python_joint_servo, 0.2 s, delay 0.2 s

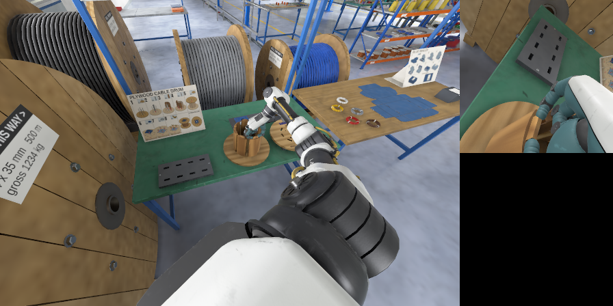R joints 21 56 67 87 -93 -80, 396 -531 961, -3 0 -100, 43 90 -1, 14, tips 18 26 107, 19 66 108, 7 45 62, -10 42 56, -22 42 51. Torso joints 450. Base. Head -41 51. Camera 48 -57 1546, 47 -41 -78, -66 -76 0
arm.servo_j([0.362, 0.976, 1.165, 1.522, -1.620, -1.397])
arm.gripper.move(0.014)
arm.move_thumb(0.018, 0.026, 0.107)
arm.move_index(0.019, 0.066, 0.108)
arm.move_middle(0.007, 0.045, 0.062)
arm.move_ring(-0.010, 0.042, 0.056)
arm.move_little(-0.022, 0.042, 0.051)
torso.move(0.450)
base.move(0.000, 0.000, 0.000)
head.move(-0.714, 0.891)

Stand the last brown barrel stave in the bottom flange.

arm.servo_j([0.420, 0.941, 1.107, 1.464, -1.650, -1.421])
arm.gripper.move(0.000)
arm.move_thumb(0.019, 0.042, 0.100)
arm.move_index(0.020, 0.051, 0.101)
arm.move_little(-0.022, 0.041, 0.051)
